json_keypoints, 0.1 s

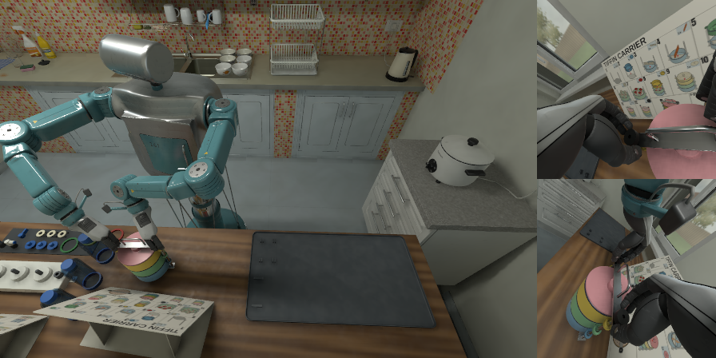R 481 -82 208, 0 0 -100, 31 95 0, 32, tips 15 24 124, 21 70 125, 4 71 125. L 450 72 209, 0 0 -100, -66 -75 0, 32, tips 15 -24 124, 21 -70 125, 4 -71 125. Base. Camera 773 548 991, -66 -13 -74, -19 98 0
{"right": {"points": [481.0, -81.4, 328.3, 473.5, -106.4, 208.3, 489.4, -57.2, 208.2], "thumb": [15.3, 23.6, 124.3], "index": [20.9, 70.0, 124.9], "middle": [4.5, 70.6, 125.1]}, "left": {"points": [449.9, 71.5, 328.8, 432.5, 52.3, 208.9, 466.8, 91.0, 208.8], "thumb": [14.6, -23.9, 124.3], "index": [21.3, -70.3, 125.5], "middle": [3.7, -71.0, 125.4]}, "base": [0.0, 0.0, 0.000]}

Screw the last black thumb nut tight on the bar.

{"right": {"points": [481.2, -82.3, 328.4, 473.5, -106.1, 208.4, 489.1, -58.7, 208.4], "thumb": [15.4, 26.0, 124.3], "index": [20.8, 68.5, 124.9], "middle": [4.5, 68.7, 125.1]}, "left": {"points": [450.2, 71.0, 329.0, 433.5, 52.8, 209.0, 466.6, 89.7, 209.0], "thumb": [15.1, -25.8, 124.3], "index": [21.3, -67.7, 125.5], "middle": [3.7, -68.5, 125.3]}, "base": [0.0, 0.1, 0.000]}
